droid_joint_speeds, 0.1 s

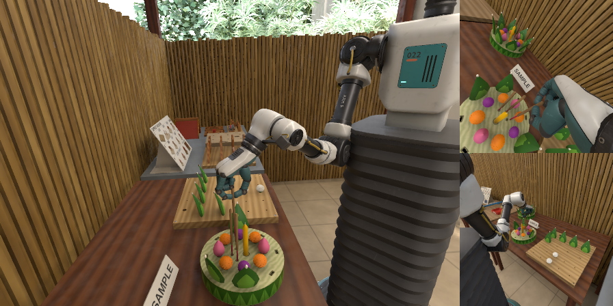R joints 19 -1 100 -13 -78 19, 543 -262 178, 10 0 -100, 93 -35 9, 0, tips 18 36 106, 19 53 108, 7 44 68, -10 41 61, -21 40 55. Torso joints 448. Base. Camera 888 131 493, -62 -71 -33, -74 67 -4

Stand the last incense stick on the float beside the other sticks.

[-0.02, 0.00, -0.02, 0.00, 0.04, 0.01, 1.00, 0.000, 0.000, 0.000, 0.000, 0.000, 0.000, 0.000, 0.000, 0.000, 0.000, 0.000, 0.000, 0.000, 0.000, 0.000, 0.000, 0.000, 0.000, 0.00]
